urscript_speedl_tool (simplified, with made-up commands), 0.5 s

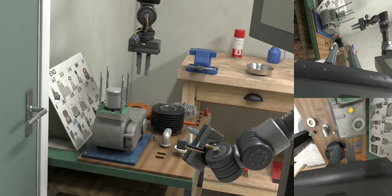R 20 461 1744, 0 100 -1, -98 1 21, 18. L 153 511 1263, -35 9 93, 47 -84 26, 30. Base. Camera 1542, 2 31 95, 100 -8 0

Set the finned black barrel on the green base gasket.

right: speedl(in_tool([-0.156, -0.105, 0.132, -0.01, 0.00, 0.00]), a=5)
right: rq_move(214)
left: speedl(in_tool([0.000, 0.000, 0.000, 0.00, 0.00, 0.00]), a=5)
left: rq_move(186)
set_base([0.000, 0.000, 0.000])
